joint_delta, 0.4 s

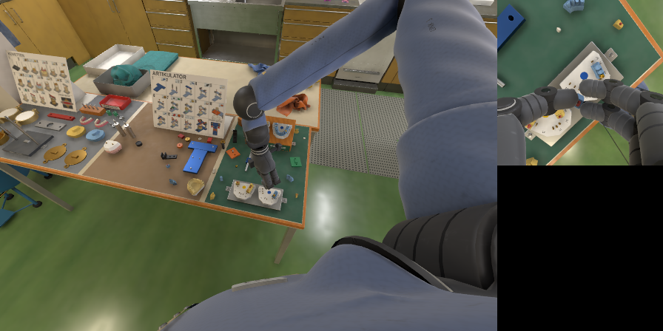R joints 105 38 -127 130 -71 -5 -12, 524 -249 107, -7 -16 -98, -98 -15 10, 1, tips 0 -14 159, 15 8 159, -15 11 160. Torso joints 791. Base. Head -20 52. Camera 127 -31 779, 58 -21 -79, -34 -94 0

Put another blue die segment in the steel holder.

R424501502464514435475499t500503498i500499499m500495497 T510 B500500500
